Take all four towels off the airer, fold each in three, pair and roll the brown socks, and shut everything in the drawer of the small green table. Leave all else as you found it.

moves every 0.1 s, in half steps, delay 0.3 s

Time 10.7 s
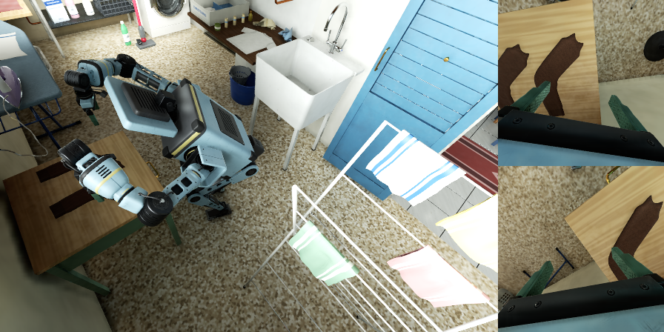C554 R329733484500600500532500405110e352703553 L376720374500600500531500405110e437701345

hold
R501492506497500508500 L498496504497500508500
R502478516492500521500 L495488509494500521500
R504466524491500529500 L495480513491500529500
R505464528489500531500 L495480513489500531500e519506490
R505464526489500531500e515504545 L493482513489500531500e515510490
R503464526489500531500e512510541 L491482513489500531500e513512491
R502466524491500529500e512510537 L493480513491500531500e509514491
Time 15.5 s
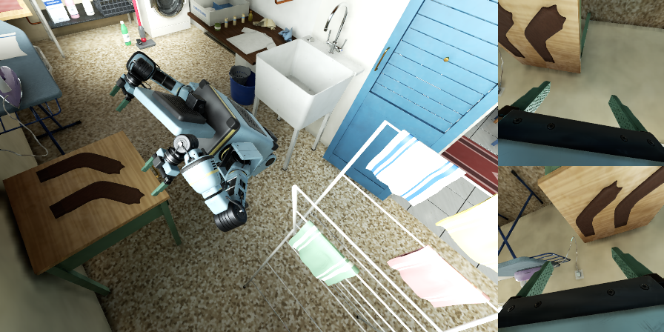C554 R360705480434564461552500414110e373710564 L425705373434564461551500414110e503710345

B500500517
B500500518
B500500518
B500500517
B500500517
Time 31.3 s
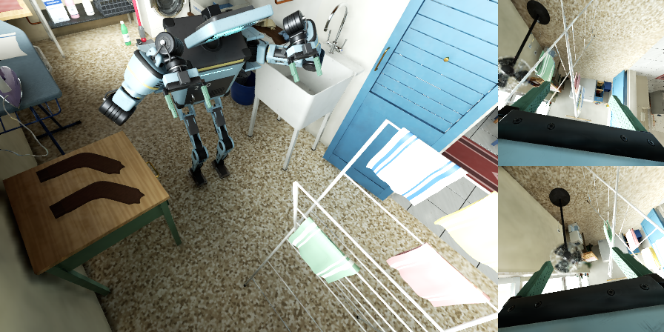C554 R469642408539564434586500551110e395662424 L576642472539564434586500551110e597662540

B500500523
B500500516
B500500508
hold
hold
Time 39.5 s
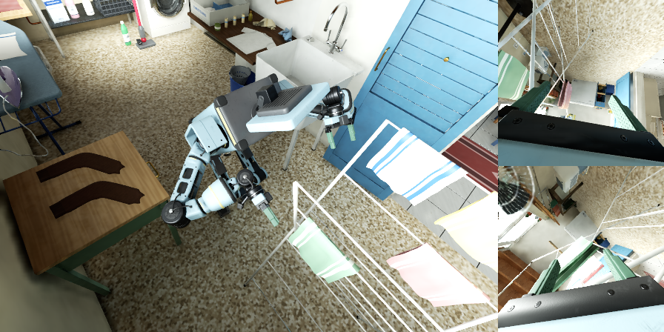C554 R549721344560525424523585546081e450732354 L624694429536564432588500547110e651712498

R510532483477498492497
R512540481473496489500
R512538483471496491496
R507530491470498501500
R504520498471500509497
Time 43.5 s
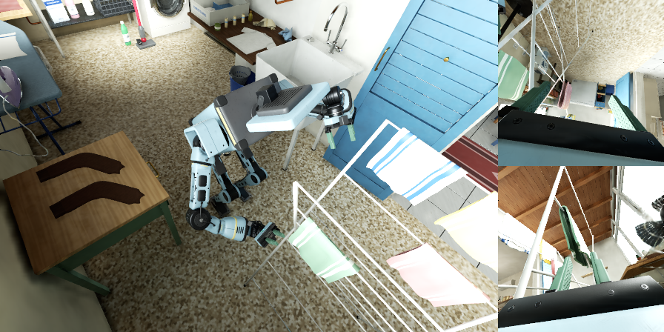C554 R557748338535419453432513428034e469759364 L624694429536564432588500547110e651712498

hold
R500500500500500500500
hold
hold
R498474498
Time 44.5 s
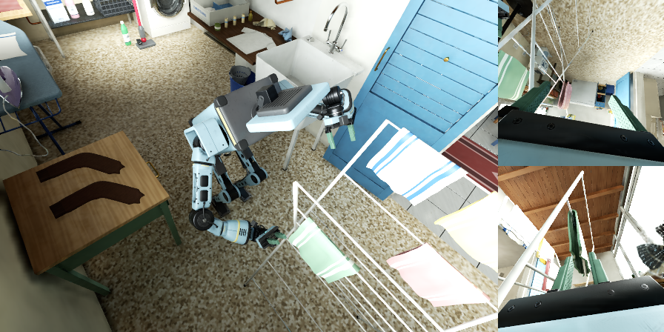C554 R558743337532414461422500437030e471758362 L624694429536564432588500547110e651712498

R503462490e499478488
R512486483
R516500480
R516498480
R516500480
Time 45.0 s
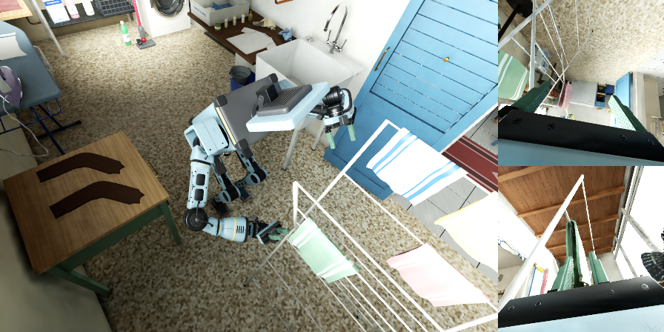C554 R557727336532414461422500437030e466751359 L624694429536564432588500547110e651712498

R516500482
R516500480
R516498480
R516498480
R516498482
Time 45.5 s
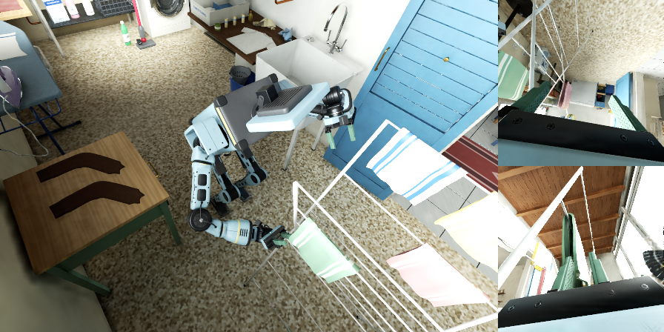C554 R561727330532413461422500437030e471751358 L624694429536564432588500547110e651712498

R509500489
hold
hold
R500500500
R502500500500500500495
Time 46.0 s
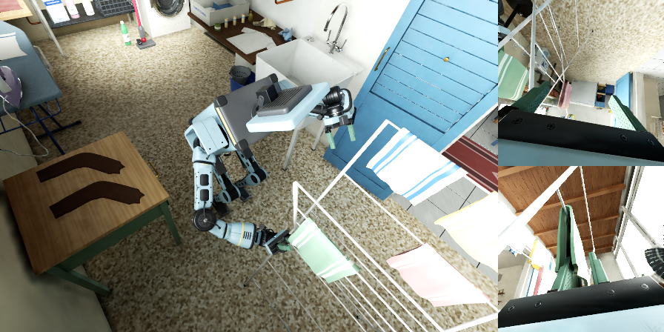C554 R565727326532413461422500437030e475751358 L624694429536564432588500547110e651712498

R504498498
R505496493500500500491
R507496491
R507496493
hold
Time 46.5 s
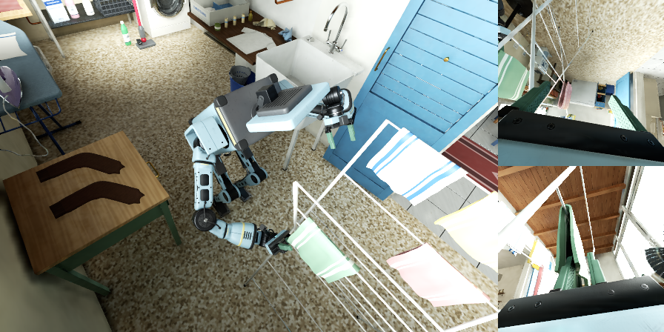C554 R566727326532413461422500437020e475751358 L624694429536564432588500547110e651712498

hold
R500500500500500500480
hold
hold
hold
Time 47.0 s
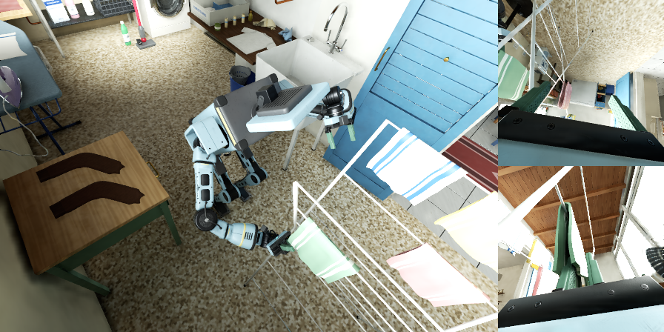C554 R567726324532414461422500437013e477750358 L624694429536564432588500547110e651712498

hold
hold
hold
hold
hold
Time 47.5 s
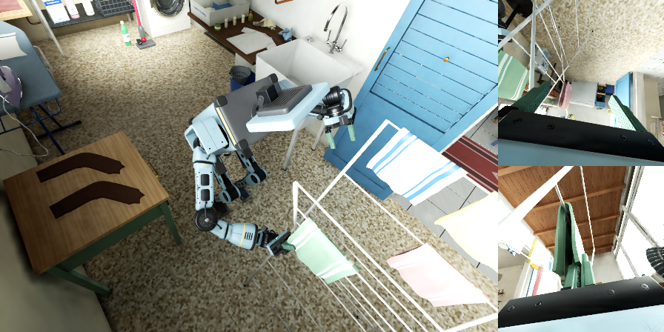C554 R567726324532414461422500437003e477750358 L624694429536564432588500547110e651712498

hold
hold
hold
hold
hold
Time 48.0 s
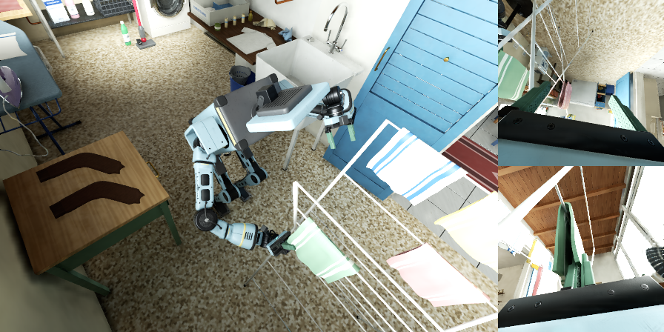C554 R567726324532414461422500437003e477750358 L624694429536564432588500547110e651712498

R489494489510490499500
R476490478520482498500e463482490
R471488475526478497500e453478489
R471490477526478497500e453480493
R473490477526480497500
R473490477526480497500
R473490477526478497500
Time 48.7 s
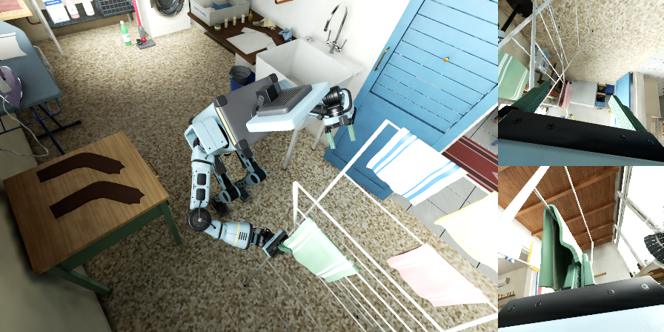C554 R562724320536419453431511428003e470747357 L624694429536564432588500547110e651712498

R471490477526478497500
R471490477526478497500
R474490479526480497500
R476486478527484493500
R478482480531488487500
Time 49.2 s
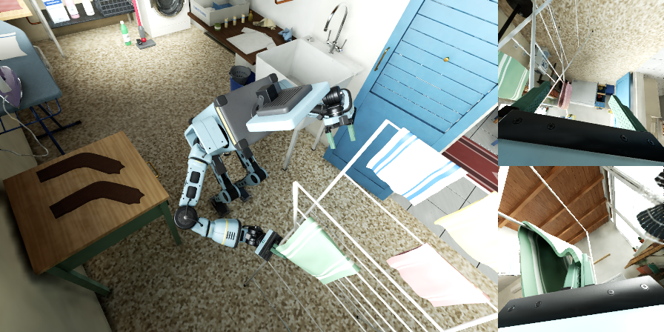C554 R555721314545431443447530421003e457742356 L624694429536564432588500547110e651712498

R478480480533492485500
R478480480533492487500e476476499
R478482480533492487500
R478482480535492486500
R478480480535492484500
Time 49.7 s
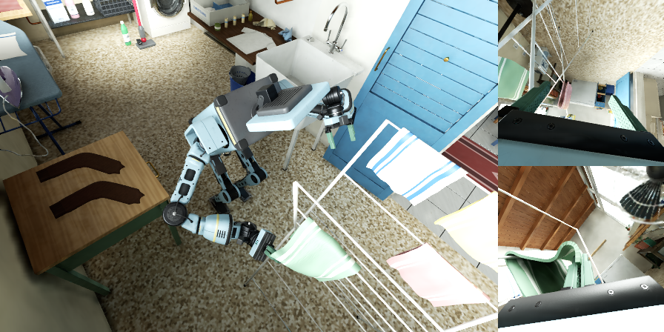C554 R548717309547443432461556427003e448737356 L624694429536564432588500547110e651711498

R478482482533492487500
R478482482533492487500
R478482482533492485500
R480482482533492485500
R480482482533492487500
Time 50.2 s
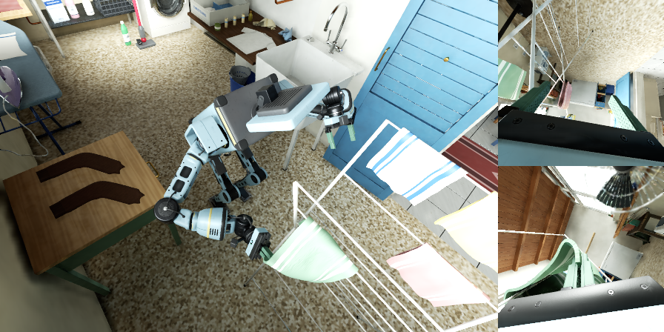C554 R542712304547460421476580445003e441731357 L624694429536564432588500547110e651712498

R478482482533492487500
R478482484533492485500
R478482484532496483500
R476480484532500481500e488476503
R476482484530502479500e490478503
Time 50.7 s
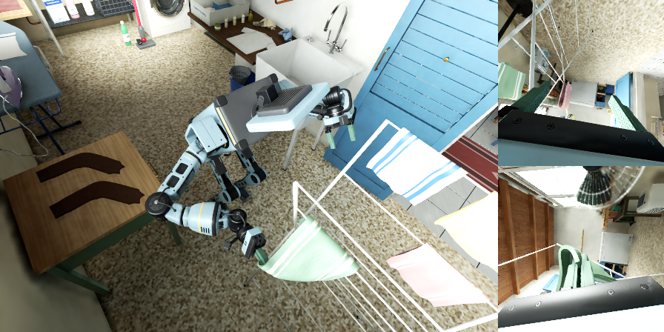C554 R537707299549478416491595471003e435725358 L624694429536564432588500547110e651712498

R476482484530504479500
R476482484530504479500
R476480484530504479500
R476480484530504479500
R476480486530504477500
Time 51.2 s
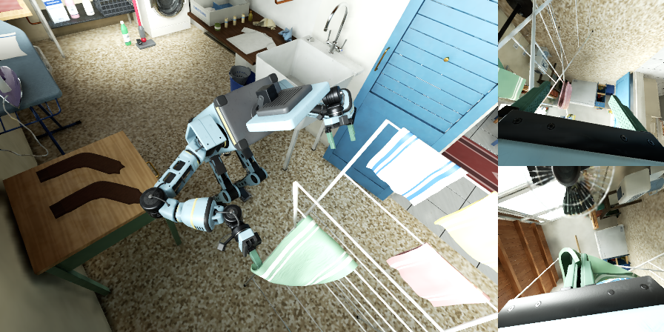C554 R531702295546494412510600499003e431719360 L624694429536564432588500547110e651711498

R476480486530504477500
R476482484530504479500
R476482484530504479500
R478482486530504479500
R479480488530504479500
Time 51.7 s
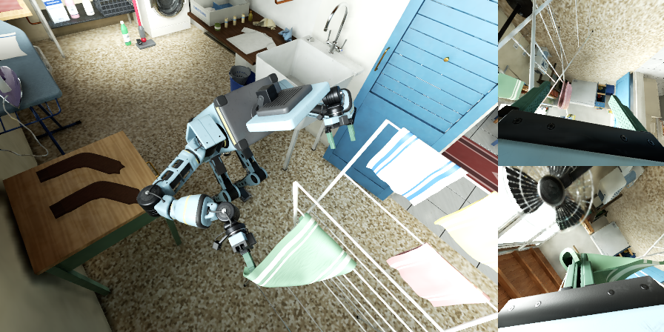C554 R524697291544510411530592525003e430716360 L624694429536564432588500547110e651712498

R479480488530504479500
R477486490530508479500
R475488493528512479500e504486498
R475492493528514481500
R473490493528516481500
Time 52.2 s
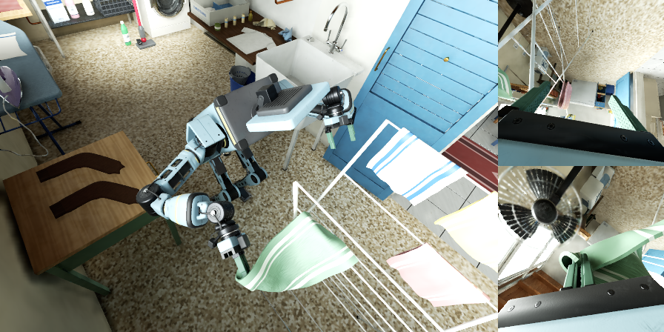C554 R518692288544526414548574547003e430713360 L624694429536564432588500547110e651711498

R473490495528516481500
R473490495526516481500
R475490495526516481500
R477492494528516481500
R476490497528516481500
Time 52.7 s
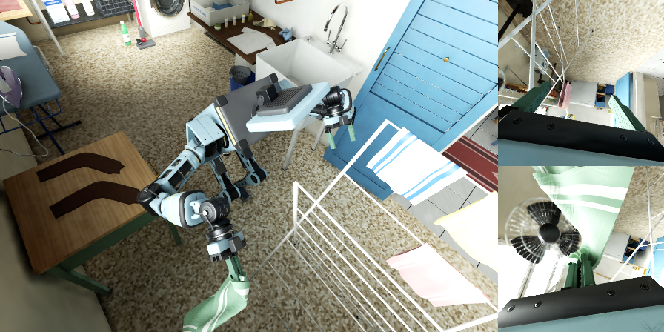C554 R511689286539541417567550555003e432711359 L624694429536564432588500547110e651712498

R476490497528516481500
R476490497528516481500
R475490495526516481500
R475490495526516481500
R477490496526516481500
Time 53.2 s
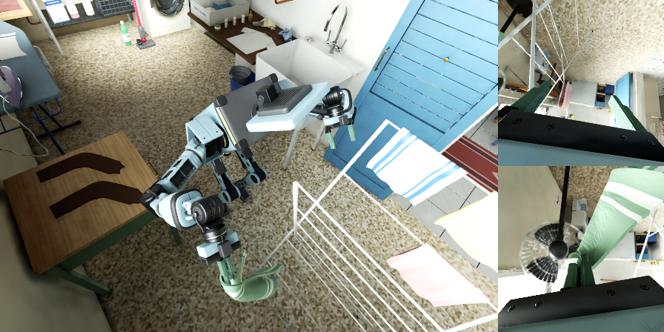C554 R504687285536555424581522554003e436709357 L624694429536564432588500547110e651711498

R486494499517510488500
hold
hold
hold
R500496500 L500496500
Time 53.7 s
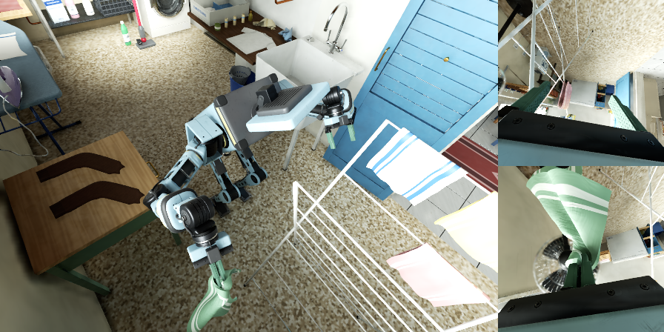C554 R499685284536564432588500547003e439706355 L624694429536564432588500547110e651711498

R500484500e504492500 L498486500e498488496
R498470500e512484499 L498472502e494478497
R498458502e514474499 L498460502e492466501
R500450502e516466498 L500452502e492458503
R500446500e520464498 L500448500500500498500e494456501
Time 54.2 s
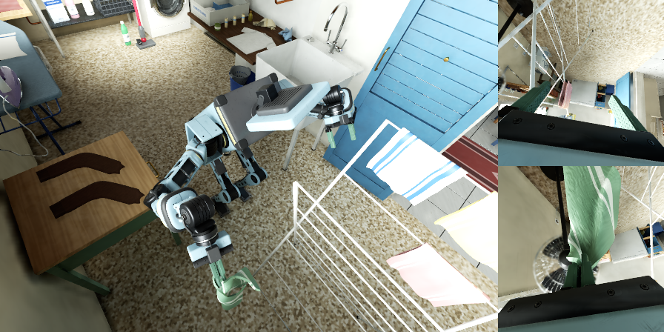C554 R499682284536564432588500547003e440705355 L624692429536564432588500547110e651710497

R500452500500500498500e516466498 L500452500e494458501
R500458500e510468501 L500458500e494462503
R500458500e510464501 L500456500e494460503
R502456500e510460501 L500456500e494460503
R502454500e510460501 L500456500e494458503
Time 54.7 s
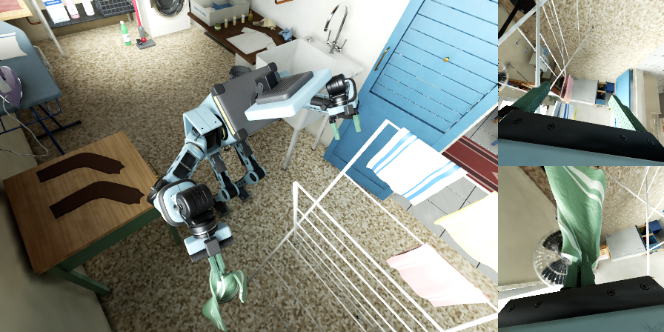C554 R499669284536564432588500547003e445696355 L624679429536564432588500547110e649699497

R500456498e510462501 L502456500e494460503
R500456500e510462501 L500456500e494460503
R500454500e510460501 L500454500e494458501
R500454500e510460501 L500454500e494458501
R502456500e512460501 L502456500e494458503
